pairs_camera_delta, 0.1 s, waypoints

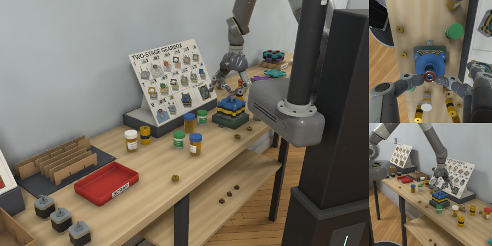R 208 -135 1441, -1 90 45, -73 -31 60, 23, tips 0 -26 158, 30 95 177, 0 21 160, -30 95 176. Base. Camera 647, 1 -90 -44

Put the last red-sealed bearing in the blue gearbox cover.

position x=-1 y=+5 z=+3 rotation rx=-0.6 ry=-0.5 rz=+0.3 grip=-15 thumb thumb_x=+0 thumb_y=+4 thumb_z=-2 index index_x=+0 index_y=+0 index_z=+0 middle middle_x=+0 middle_y=-6 middle_z=-3 ring ring_x=+0 ring_y=+0 ring_z=+0 | base forward=+0 left=+0 turn_left=+0.0
